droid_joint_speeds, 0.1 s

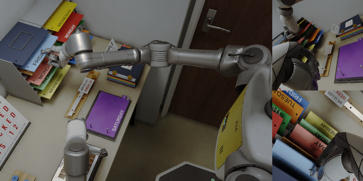R joints 58 23 -37 77 23 -77 -135, 889 -154 259, 99 1 -17, -17 0 -99, 0, tips 18 45 134, 18 58 136, 7 48 69, -11 45 61. L joints 82 62 -109 106 -12 -1 98, 618 90 160, 13 -23 -96, -49 83 -27, 0, tips 25 -66 94, 24 -59 110, 6 -43 69, -11 -41 63. Torso joints 777. Base. Camera 346 483 1128, 12 -56 -82, -95 -31 8

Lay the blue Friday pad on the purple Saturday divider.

[-0.52, 0.19, -0.06, 1.04, -0.50, -0.17, 0.34, 1.00, 0.000, 0.000, 0.000, 0.000, 0.000, 0.000, 0.000, 0.000, 0.000, 0.000, 0.000, 0.000, 0.00, 0.00, 0.00, 0.00, 0.00, 0.00, 0.00, 1.00, 0.000, 0.000, 0.000, 0.000, 0.000, 0.000, 0.000, 0.000, 0.000, 0.000, 0.000, 0.000, 0.001, 0.000, 0.000, 0.00]
